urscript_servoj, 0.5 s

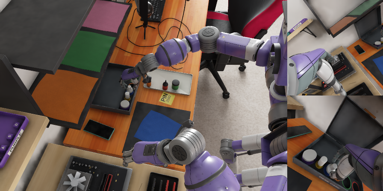R joints 108 29 -91 64 -125 50 -132, 706 -161 73, 0 0 -100, 100 0 0, 29, tips 15 25 124, 24 69 125, 7 69 125, -10 40 66. L joints 134 73 -75 111 81 -86 37, 509 315 362, 0 0 -100, -100 0 0, 96, tips 15 12 123, 21 -106 124, 4 -106 125, -13 -107 122. Torso joints 368. Base. Camera 447 596 1128, 14 -56 -82, -97 -22 -1
servoj([1.8802, 0.5044, -1.5864, 1.1185, -2.1754, 0.8806, -2.2978]) # right
rq_move(177) # right
set_thumb([0.015, 0.025, 0.124]) # right
set_index([0.024, 0.069, 0.125]) # right
set_middle([0.007, 0.069, 0.125]) # right
set_ring([-0.010, 0.040, 0.066]) # right
servoj([2.3449, 1.2658, -1.3059, 1.9292, 1.4128, -1.4933, 0.6535]) # left
rq_move(0) # left
set_thumb([0.015, 0.012, 0.123]) # left
set_index([0.021, -0.106, 0.124]) # left
set_middle([0.004, -0.106, 0.125]) # left
set_ring([-0.013, -0.107, 0.122]) # left
set_torso([0.368])
set_base([0.000, 0.000, 0.0000])

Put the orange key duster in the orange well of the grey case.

servoj([1.9161, 0.5208, -1.5758, 1.1534, -2.1537, 0.9231, -2.3063]) # right
